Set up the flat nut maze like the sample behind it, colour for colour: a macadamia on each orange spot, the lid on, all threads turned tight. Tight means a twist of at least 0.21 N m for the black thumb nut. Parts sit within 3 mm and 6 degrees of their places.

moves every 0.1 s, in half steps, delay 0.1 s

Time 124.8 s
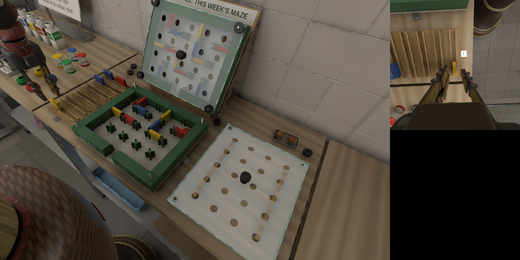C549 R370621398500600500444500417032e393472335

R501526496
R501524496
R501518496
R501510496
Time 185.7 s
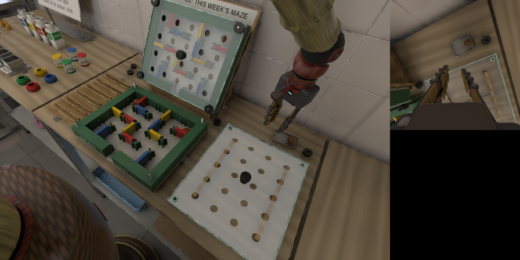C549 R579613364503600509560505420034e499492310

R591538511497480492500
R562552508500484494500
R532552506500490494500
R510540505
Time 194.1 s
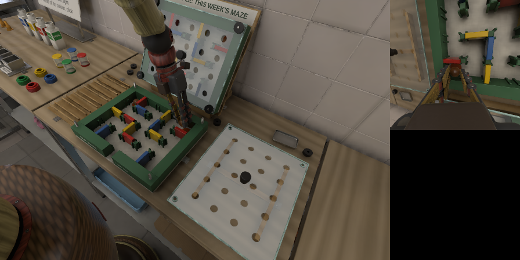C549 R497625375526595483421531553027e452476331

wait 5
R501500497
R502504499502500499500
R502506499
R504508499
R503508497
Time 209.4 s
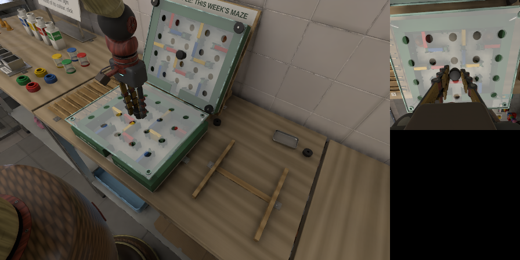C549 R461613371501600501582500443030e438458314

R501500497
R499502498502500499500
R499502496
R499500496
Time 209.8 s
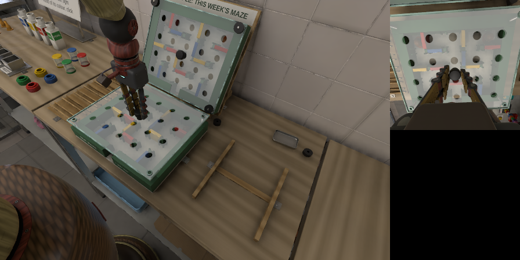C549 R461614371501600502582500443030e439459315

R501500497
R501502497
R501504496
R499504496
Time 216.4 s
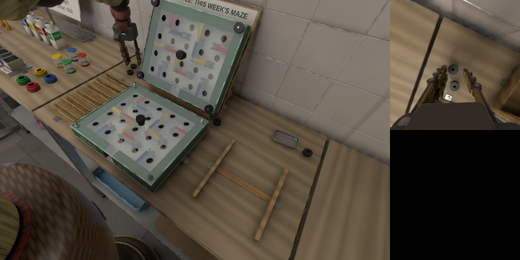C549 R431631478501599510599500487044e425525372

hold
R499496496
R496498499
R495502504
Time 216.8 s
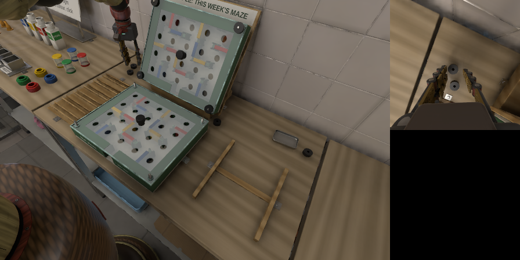C549 R431631478501599510599500487044e425525372

R495508504
R496512501
R497516497
R499516496
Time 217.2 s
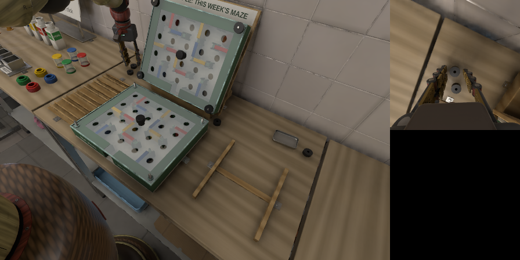C549 R430633480501600510599500487044e424529373

R501512496
R501506496
hold
hold
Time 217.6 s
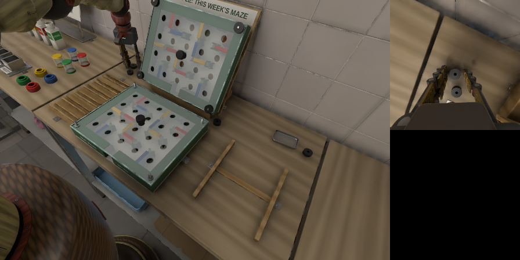C549 R430636480501600510599500487044e424532373

hold
R500496494500500500479
hold
hold
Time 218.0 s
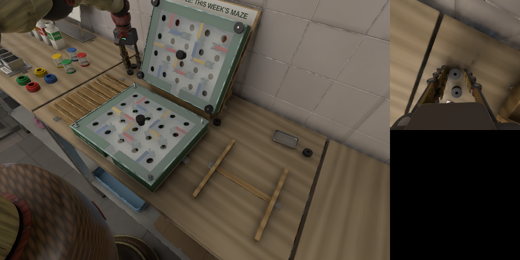C549 R430637480501600510599500487044e424532373

hold
hold
hold
hold
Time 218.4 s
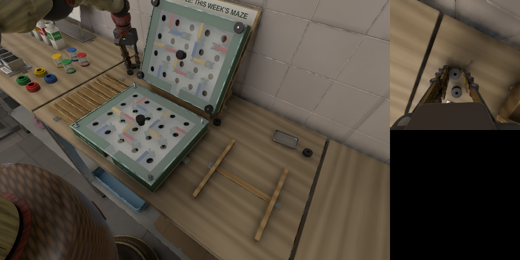C549 R430637480501600510599500487031e424532373

hold
R500490494
R500470494
R500446494
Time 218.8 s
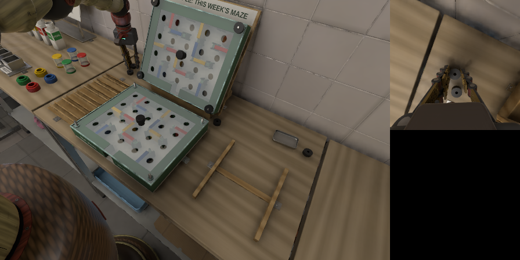C549 R430636480501600510599500487029e424532373

R500424489
R502414480
R501416468
R501426455
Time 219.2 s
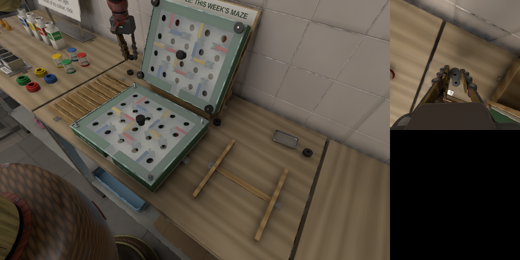C549 R430621478501599510599500487029e424519371

R503442442
R505456428
R506472413
R505482401
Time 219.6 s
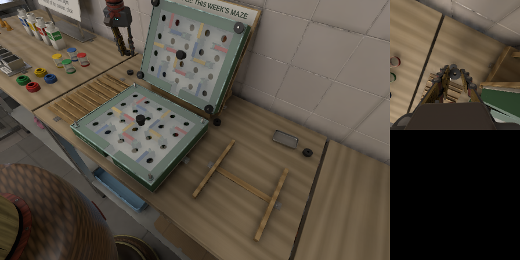C549 R431611465501599511599500487029e424500363

R505490386500498500500
R506494377
R509496376498498501500
R517496384
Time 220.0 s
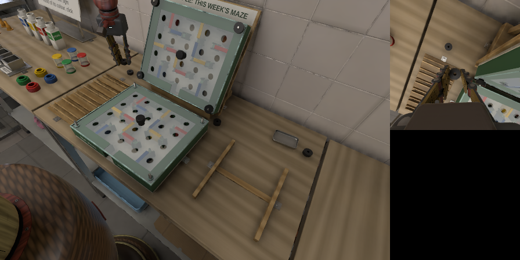C549 R432610441501599512599500488029e425482349

R526496404496498499500
R534498429
R547504460
R553512481
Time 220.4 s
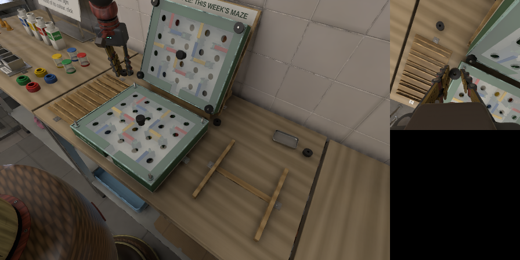C549 R438610423501599510599500489029e427472339

R539518495500500500500
R518522498
R503512497
R499500496
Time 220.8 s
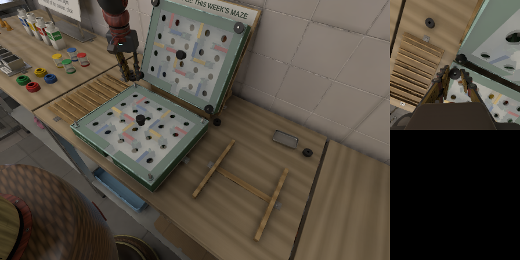C549 R445615422501600510599500489029e432474340

hold
R501496496
hold
hold
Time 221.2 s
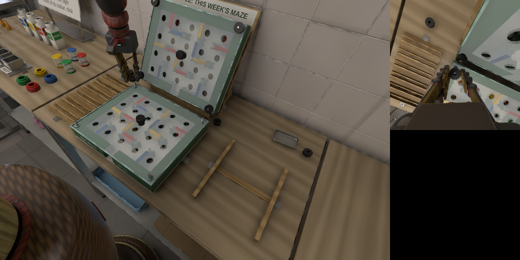C549 R445615422501599510599500489029e431474340

hold
hold
R499496498
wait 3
R502498499
R503502501
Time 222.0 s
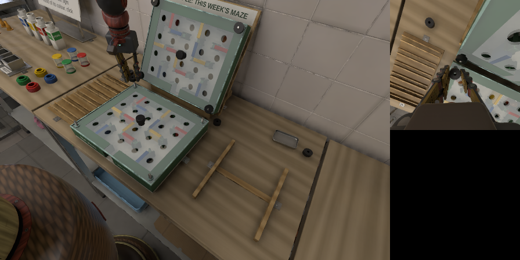C549 R445615422501599510599500489029e431474340

R501504502
R500502500
hold
hold
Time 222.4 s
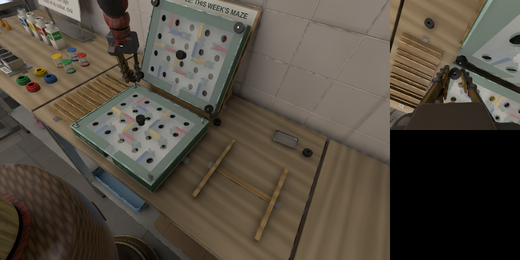C549 R445616423501599510599500489029e432475341

hold
R501498496
hold
hold
hold
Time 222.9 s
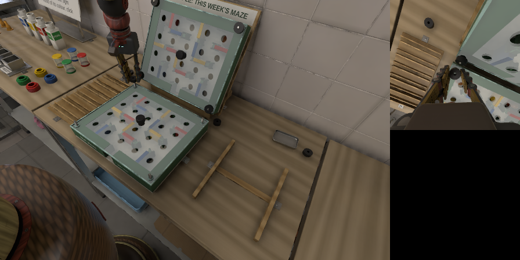C549 R445617423501599510599500489029e432476341

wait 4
R501498496
R502500495
R502502495
R501502496
R499504496
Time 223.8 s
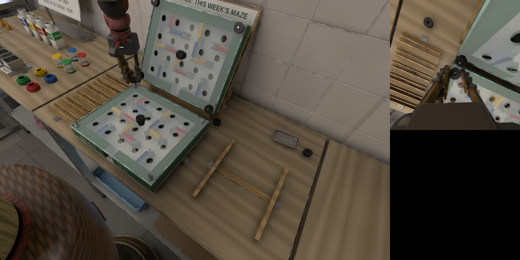C549 R445617423501599510599500489029e432476341

R499506498
R501510496
R501508496
R501506496
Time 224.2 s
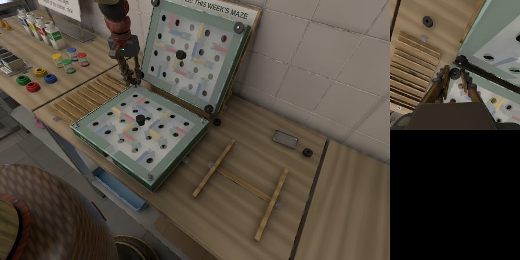C549 R445619423501599510599500489029e432477342

R501506496
R499506496
R499504496
R501502496
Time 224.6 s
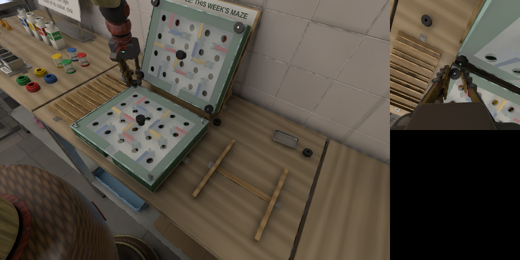C549 R445621423501599510599500489029e432478343

R501496496
hold
hold
hold
hold
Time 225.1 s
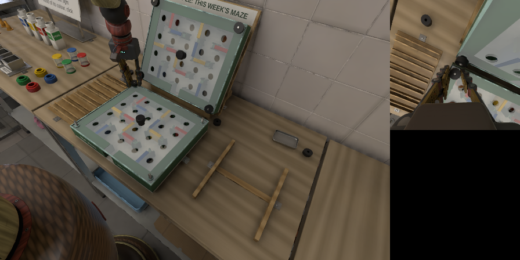C549 R445621423501599510599500489029e432478343

hold
R501496496500516500500
R499496496500530500500
R499496496500524500500
R499496496500510500500
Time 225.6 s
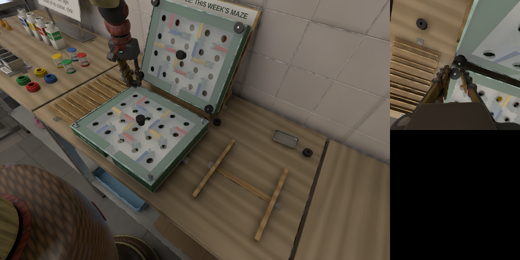C549 R445621423503599510597500477029e432478343

hold
hold
R497498497492500503510
R494502496486500507500
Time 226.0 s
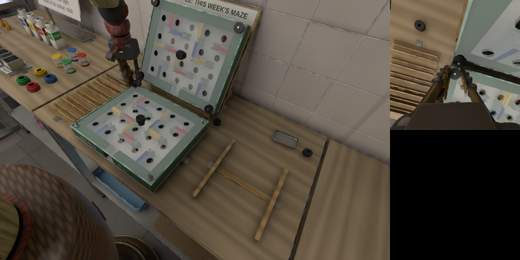C549 R445621423503599510597500475029e432478343

R488502489486500507500
R482502479491500505500
R488496472496500501500
R500494470498500501492
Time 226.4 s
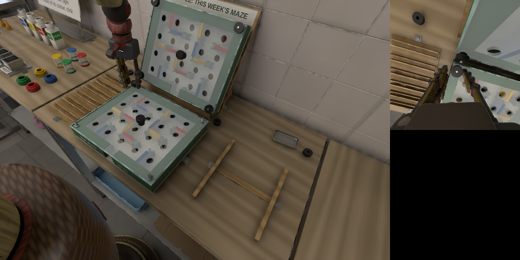C549 R443622421499600501597501475040e432481346

R513494493
R522496522
R521498537
R514500535
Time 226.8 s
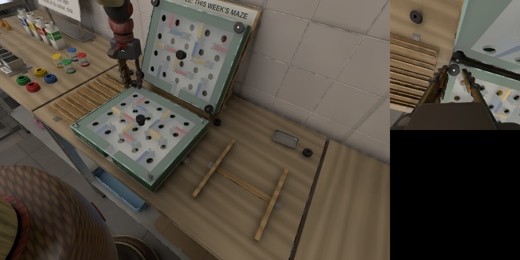C549 R446622421499600500597501475039e433481346

R499496522
R489496506
R481494481
R478494461
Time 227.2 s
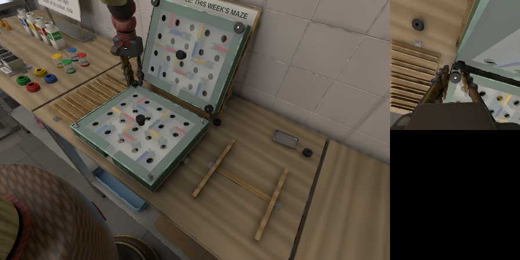C549 R446622426499600500597501475033e434484348

R483496453
R493494462
R506496492
R519496519
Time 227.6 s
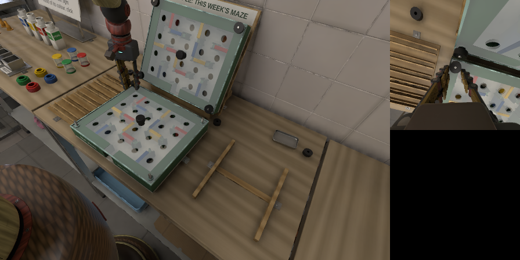C549 R443622418499600501597501475032e432479344

R523498534
R516498535
R503498522
R492496507
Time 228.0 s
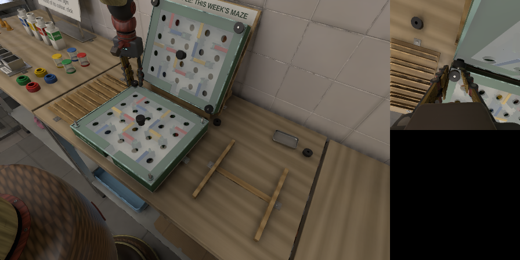C549 R446622425498600500597502475033e434483348

R481496481
R475496460
R483496453
R493496462
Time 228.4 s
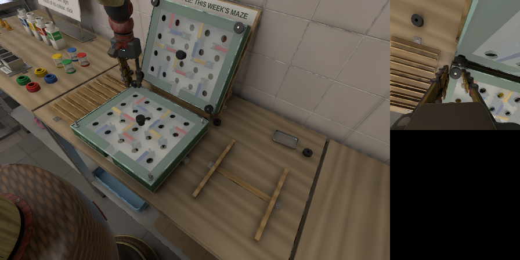C549 R444622421499600501597501475033e433481346

R507496491
R519498519
R523498534
R516498535
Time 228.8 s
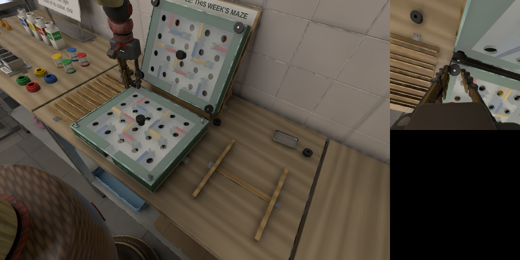C549 R445622422499600500597501475032e433481346

R502496523
R489496506
R481496481
R478496461
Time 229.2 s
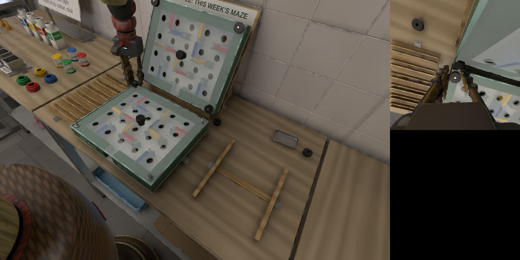C549 R446622426499600500597501475033e434483348

R483496451
R493496462
R506496492
R519496519
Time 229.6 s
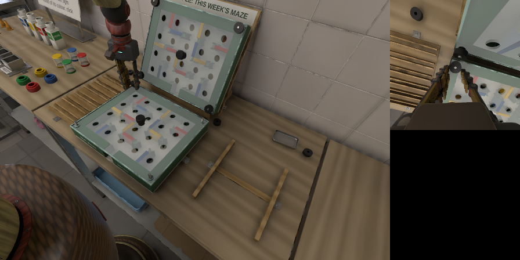C549 R444622418499600501597501475032e432479345

R523498534
R516498535
R503498522
R492496507
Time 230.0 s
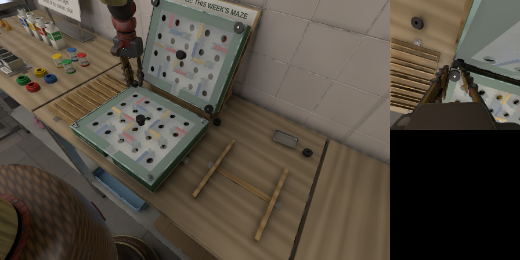C549 R446622425498600500597502475033e434483348

R481496481
R475496460
R483496453
R492496460
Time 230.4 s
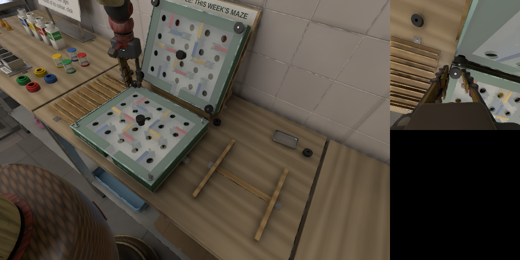C549 R444622421499600501597501475033e433481346

R507496491
R519496519
R523498534
R516498535
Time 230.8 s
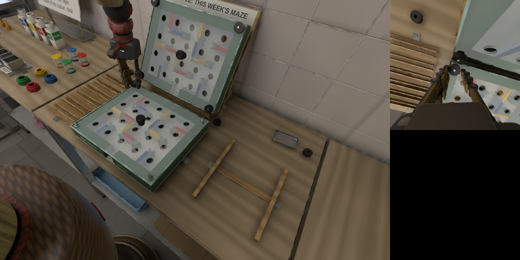C549 R445622421499600500597501475032e433481346

R503498522
R490496508
R481496481
R477496459
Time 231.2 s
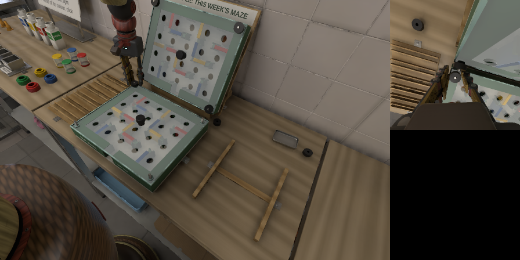C549 R446622426499600500597501475033e434484348

R483496451
R493496462
R507496491
R519496519
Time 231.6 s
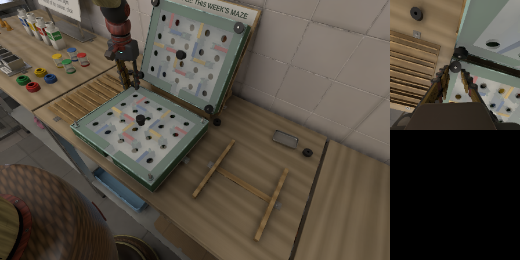C549 R444622418499600501597501475032e432479344

R521498535
R517498536
R503498522
R491496505
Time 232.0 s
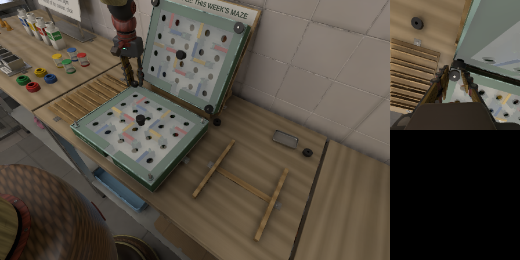C549 R446622425498600500597502475033e434483348

R481496481
R475496460
R483496451
R492496460
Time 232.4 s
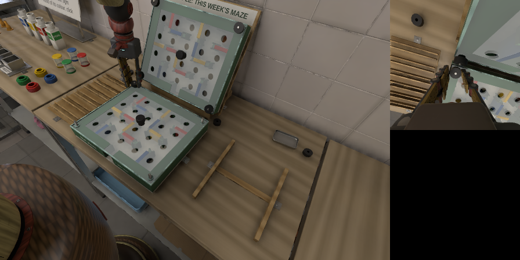C549 R444622421499600501597501475034e432481346

R496494476
hold
hold
hold
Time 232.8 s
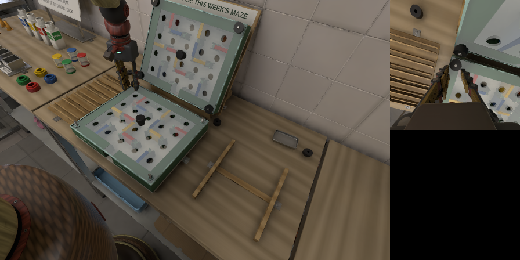C549 R443622417499600501597501475032e432479344

hold
hold
hold
R501496496
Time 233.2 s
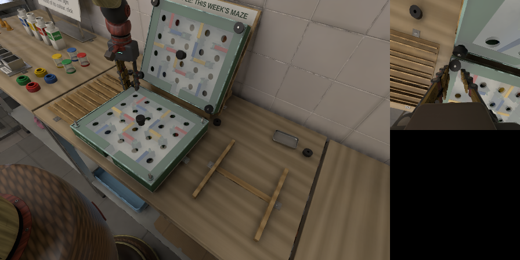C549 R444622418499600500597501475032e432479344

R501496496
hold
hold
R510496511
R518496528
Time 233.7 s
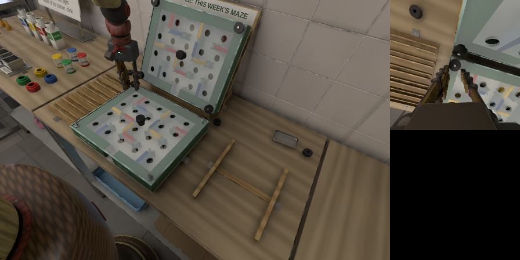C549 R444622417499600500597501475032e432479344

R519498536
R517498536
R503498522
R492496507
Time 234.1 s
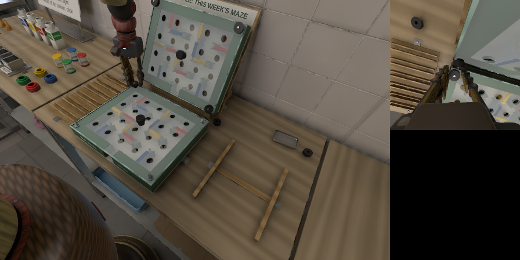C549 R446622425498600500597502475033e434483348

R482496479
R477496459
R483496451
R493496462
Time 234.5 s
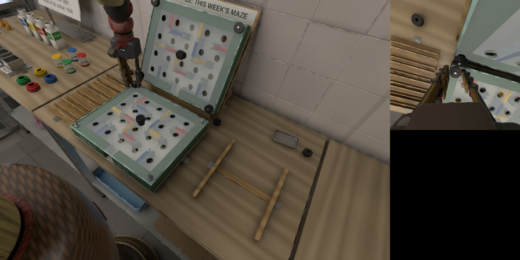C549 R444622421499600501597501475034e433481346

R506496492
R519498519
R523498534
R516500535
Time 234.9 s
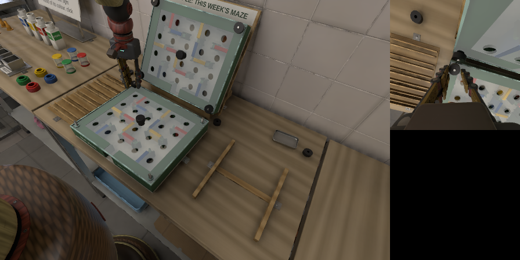C549 R445622421499600500597501475033e433480346

R503500522
R492498507
R482496479
R477496459
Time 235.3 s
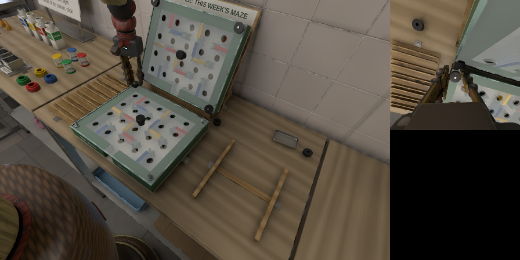C549 R446622425499600500597501475032e434483348

R483496451
R493496462
R508496493
R520498521
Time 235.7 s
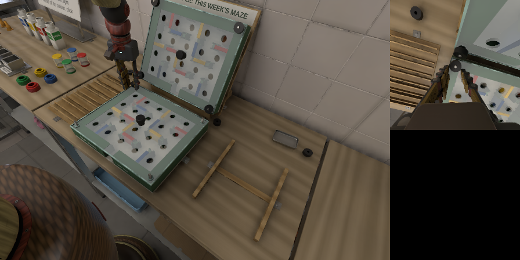C549 R443622418499600501597501475032e432479344

R523498534
R516498535
R503498522
R491496505
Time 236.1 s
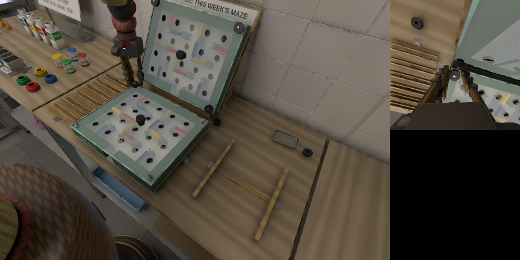C549 R446622425498600500597502475033e434483348

R482496479
R477496459
R481496452
R493496462
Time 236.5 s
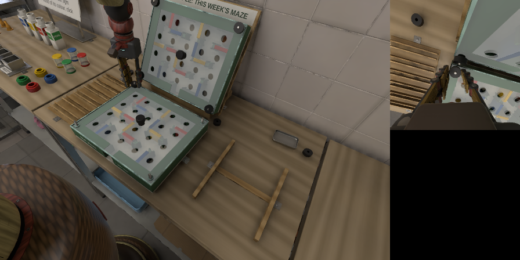C549 R445622421499600501597501475034e433481346

R505496490
R519496519
R523498536
R519500536
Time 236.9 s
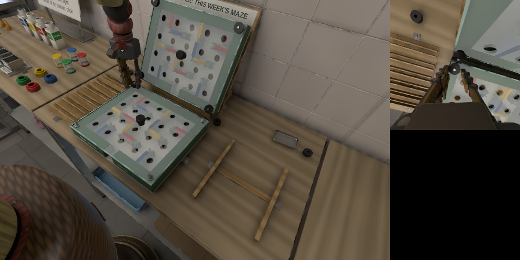C549 R445622421499600500597501475033e433480346

R505498528
R491496512
R483494487
R479496459
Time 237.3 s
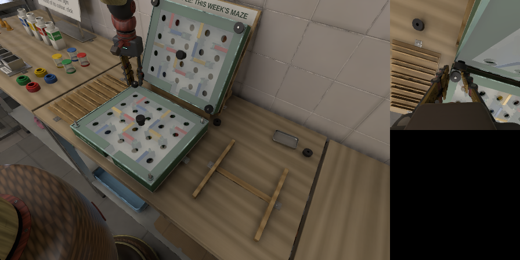C549 R446622426499600500597501475033e434484348

R481496447
R490496453
R505496483
R519498517
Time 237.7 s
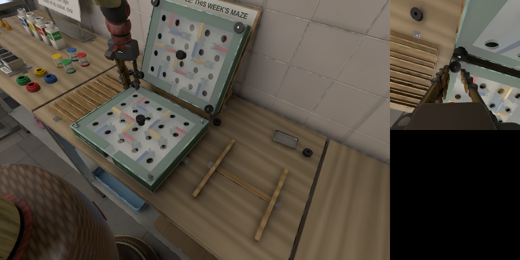C549 R444622418499600501597501475032e432479344

R522498539
R518500538
R505498526
R493496509
